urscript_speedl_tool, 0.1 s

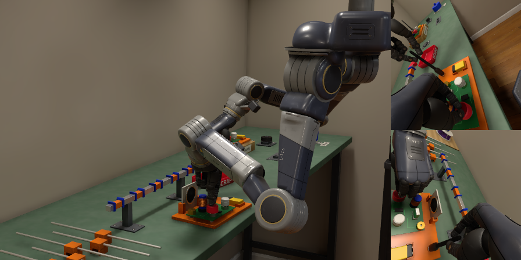R 61 395 1586, 0 100 1, -95 0 -30, 2, tips 17 34 124, 16 57 126, 6 45 70, -9 42 62, -22 40 57. L 50 466 1416, -1 100 1, -30 0 -95, 0, tips 15 -39 124, 16 -55 125, 7 -44 74, -10 -41 66, -22 -39 60. Base. Camera 533, 0 19 98, 100 -1 0

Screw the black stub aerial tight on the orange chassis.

speedl(in_tool([0.000, 0.000, 0.000, 0.00, 0.00, 0.00]), a=5) # right
rq_move(247) # right
set_thumb([-0.034, 0.021, 0.000]) # right
set_index([0.044, -0.019, 0.006]) # right
set_middle([0.000, 0.000, 0.000]) # right
set_ring([0.000, 0.000, 0.000]) # right
set_little([0.000, 0.000, 0.000]) # right
speedl(in_tool([0.000, 0.000, 0.000, 0.00, 0.00, 0.00]), a=5) # left
rq_move(245) # left
set_thumb([0.000, 0.000, 0.000]) # left
set_index([0.000, -0.010, 0.003]) # left
set_middle([0.000, 0.000, 0.000]) # left
set_ring([0.000, 0.000, 0.000]) # left
set_little([0.000, 0.000, 0.000]) # left
set_base([0.000, 0.000, 0.00])
